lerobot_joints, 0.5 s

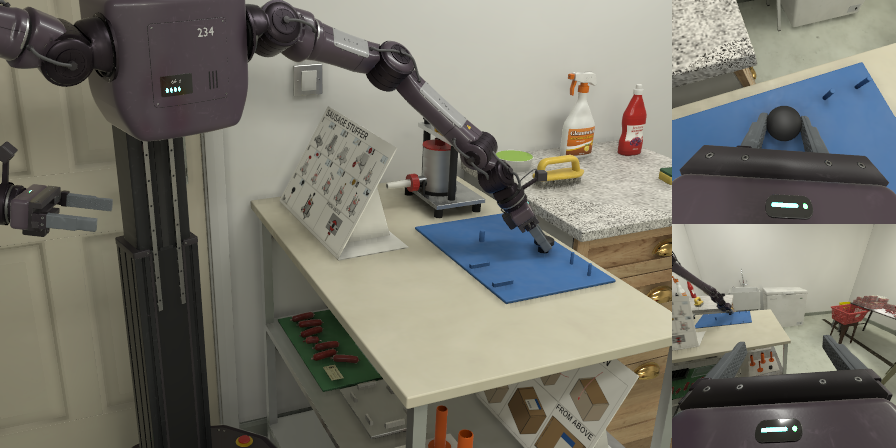R joints -14 118 -63 124 63 41 -113, 340 -282 336, 54 83 -14, 84 -53 12, 110. L joints 26 71 -69 46 -13 -6 -60, 408 772 34, 39 48 -79, 78 -63 0, 46. Torso joints 909. Base. Camera 1532 -673 821, -74 54 -39, 59 81 0
{"right_j1.pos": -14.3, "right_j2.pos": 118.0, "right_j3.pos": -62.6, "right_j4.pos": 124.2, "right_j5.pos": 63.2, "right_j6.pos": 40.8, "right_j7.pos": -112.8, "right_grip.pos": 100, "left_j1.pos": 25.8, "left_j2.pos": 70.6, "left_j3.pos": -69.4, "left_j4.pos": 46.0, "left_j5.pos": -13.1, "left_j6.pos": -5.6, "left_j7.pos": -59.8, "left_grip.pos": 42, "t1.pos": 909.3, "forward.pos": 0.0, "left.pos": 0.0, "turn_left.pos": 0.0}

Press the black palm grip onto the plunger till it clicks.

{"right_j1.pos": -14.3, "right_j2.pos": 118.1, "right_j3.pos": -62.7, "right_j4.pos": 124.2, "right_j5.pos": 63.3, "right_j6.pos": 40.9, "right_j7.pos": -112.8, "right_grip.pos": 100, "left_j1.pos": 24.0, "left_j2.pos": 77.6, "left_j3.pos": -68.4, "left_j4.pos": 55.4, "left_j5.pos": -14.8, "left_j6.pos": -8.5, "left_j7.pos": -55.7, "left_grip.pos": 35, "t1.pos": 909.4, "forward.pos": 0.0, "left.pos": -0.1, "turn_left.pos": 0.0}
